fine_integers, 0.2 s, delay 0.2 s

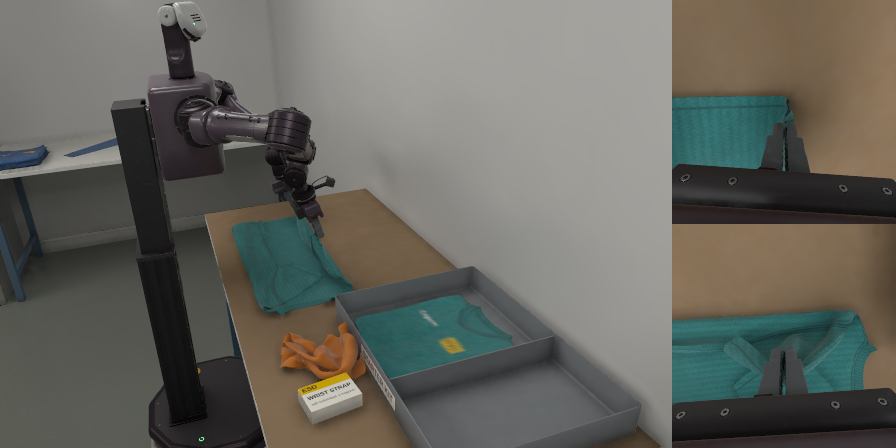R 380 -198 953, 28 1 -96, 3 -100 -1, 3. L 404 286 870, 24 0 -97, 97 2 24, 3. Base. Camera 14 -1662 1645, 25 88 -40, 95 -30 -5
37989,-19819,95294,-31001,-457,-4459,340,40422,28590,87002,20646,21146,2573,264,0,0,0

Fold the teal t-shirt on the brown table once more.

33122,-19907,92926,-31024,-443,-4075,217,38787,28553,86356,20294,20765,3237,0,-10,-18,-1
